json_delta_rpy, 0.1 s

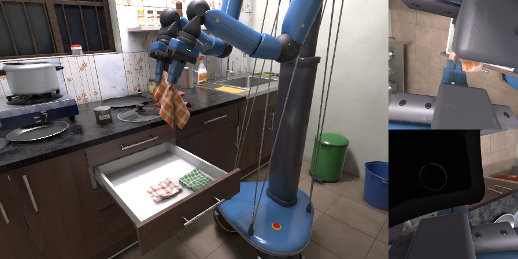R 563 -60 1044, 35 22 -91, 91 15 39, 7. L 549 19 1053, 41 -13 -90, -91 -16 -39, 3. Base. Camera 871 733 1182, -45 -81 -37, -87 50 -4

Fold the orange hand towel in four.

{"right": {"grip": 0.05}, "left": {"grip": 0.04}, "base": {"forward": -3.8, "left": -4.9, "turn_left": -1.4}}
